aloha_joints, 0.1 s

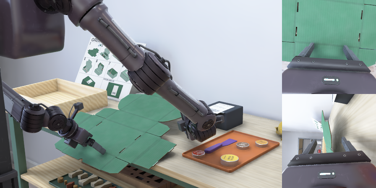R joints 24 38 -49 50 -25 53 99, 555 -202 88, 51 85 -12, 12 -22 -97, 85. L joints -6 15 -81 87 66 -35 23, 291 1 4, 71 -1 -71, -2 -100 0, 100. Torso joints 932. Base. Camera -669 -1229 631, 68 68 -27, 70 -71 -4
[-0.111, 0.264, -1.420, 1.512, 1.159, -0.618, 0.395, 0.91, 0.419, 0.660, -0.855, 0.869, -0.438, 0.932, 1.725, 0.77, 0.932, 0.000, 0.000, 0.000]

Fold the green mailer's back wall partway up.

[-0.111, 0.266, -1.419, 1.514, 1.154, -0.620, 0.398, 0.91, 0.436, 0.616, -0.856, 0.868, -0.435, 0.886, 1.723, 0.77, 0.932, 0.000, 0.000, 0.000]
